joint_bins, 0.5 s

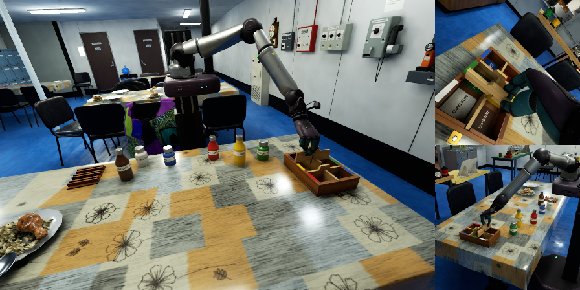R joints -66 77 -24 69 -32 19 88, 510 452 848, 2 -3 -100, 100 8 1, 3, tips 14 36 125, 23 55 125, 5 52 124, -10 43 56, -22 42 51. Torso joints 822. Base. Camera 1138 -36 1256, -88 16 -44, 20 98 -6

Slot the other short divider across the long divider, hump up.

126 130 124 132 130 116 135 0 128 128 128 128 128 128 128 128 128 128 128 128 128 128 128 128 128 128 128
